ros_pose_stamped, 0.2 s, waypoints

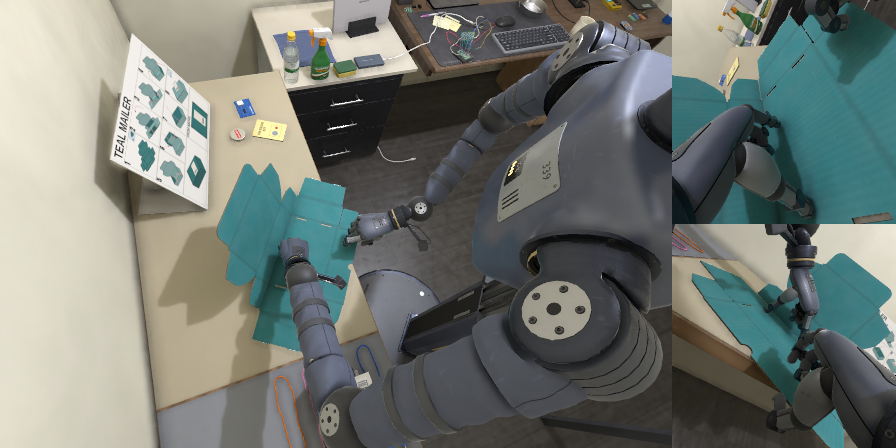R 304 -29 831, 34 28 -90, 69 57 44, 27, tips 16 18 107, 16 76 107, 6 44 74, -10 40 66, -22 39 60. L 448 92 832, 26 7 -96, -30 95 -1, 73, tips 14 14 122, 15 -105 124, 6 -44 75, -10 -40 66, -21 -39 60. Base. Camera 313 380 1747, 6 -44 -90, -92 -38 12
right_pose: {position: {x: 0.3037, y: -0.0285, z: 0.8310}, orientation: {x: 0.416, y: 0.881, z: 0.203, w: 0.098}}
right_gripper: {position: 0.0271}
right_thumb: {thumb_x: 0.0160, thumb_y: 0.0178, thumb_z: 0.1067}
right_index: {index_x: 0.0161, index_y: 0.0764, index_z: 0.1073}
right_middle: {middle_x: 0.0060, middle_y: 0.0436, middle_z: 0.0744}
right_ring: {ring_x: -0.0097, ring_y: 0.0403, ring_z: 0.0659}
right_little: {little_x: -0.0217, little_y: 0.0392, little_z: 0.0595}
left_pose: {position: {x: 0.4484, y: 0.0918, z: 0.8324}, orientation: {x: -0.150, y: 0.980, z: 0.014, w: 0.133}}
left_gripper: {position: 0.0732}
left_thumb: {thumb_x: 0.0144, thumb_y: 0.0140, thumb_z: 0.1224}
left_index: {index_x: 0.0152, index_y: -0.1050, index_z: 0.1238}
left_middle: {middle_x: 0.0062, middle_y: -0.0436, middle_z: 0.0746}
left_ring: {ring_x: -0.0100, ring_y: -0.0399, ring_z: 0.0661}
left_little: {little_x: -0.0213, little_y: -0.0389, little_z: 0.0597}
base: {forward: 0.0000, left: 0.0000, turn_left: 0.000}

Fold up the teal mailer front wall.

right_pose: {position: {x: 0.3100, y: -0.0281, z: 0.8116}, orientation: {x: 0.417, y: 0.881, z: 0.202, w: 0.096}}
right_gripper: {position: 0.0274}
right_thumb: {thumb_x: 0.0159, thumb_y: 0.0176, thumb_z: 0.1068}
right_index: {index_x: 0.0158, index_y: 0.0764, index_z: 0.1072}
right_middle: {middle_x: 0.0060, middle_y: 0.0434, middle_z: 0.0747}
right_ring: {ring_x: -0.0100, ring_y: 0.0401, ring_z: 0.0667}
right_little: {little_x: -0.0215, little_y: 0.0392, little_z: 0.0596}
left_pose: {position: {x: 0.4493, y: 0.0968, z: 0.8144}, orientation: {x: -0.149, y: 0.980, z: 0.023, w: 0.128}}
left_gripper: {position: 0.0584}
left_thumb: {thumb_x: 0.0180, thumb_y: -0.0101, thumb_z: 0.1274}
left_index: {index_x: 0.0179, index_y: -0.0914, index_z: 0.1274}
left_middle: {middle_x: 0.0062, middle_y: -0.0435, middle_z: 0.0752}
left_ring: {ring_x: -0.0101, ring_y: -0.0399, ring_z: 0.0662}
left_little: {little_x: -0.0205, little_y: -0.0389, little_z: 0.0598}
